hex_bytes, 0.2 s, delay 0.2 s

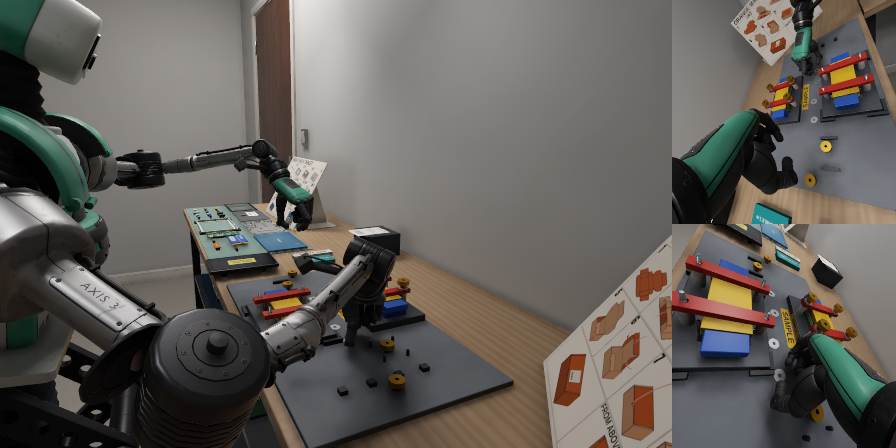R 29 384 689, -9 100 2, 10 -1 100, 14, tips 18 26 106, 17 67 108, 6 43 74, -10 40 66, -21 39 59. L -105 254 985, 1 100 -1, -81 2 58, 15, tips 18 -26 107, 17 -67 108, 6 -44 74, -10 -40 66, -21 -39 59. Base. Camera 400, 0 23 97, 100 -1 0

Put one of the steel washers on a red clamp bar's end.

7FA80782C800800800D91800800800800800800800800800800800800800800800800800800800800800D86800800800800800800800800800800800800800800800800800800
